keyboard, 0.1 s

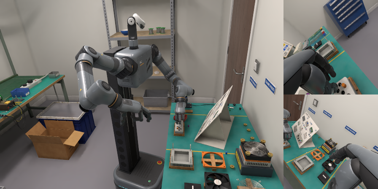R -66 481 743, 6 98 19, 99 -9 14, 96, tips 17 -10 123, 29 103 125, 6 102 125, -13 40 67. L 193 808 1198, -1 100 -10, 18 10 98, 12, tips 17 -32 123, 25 -61 125, 6 -61 124, -13 -40 67. Base. Camera 910, -3 44 90, 100 8 0

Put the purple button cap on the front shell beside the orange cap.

-
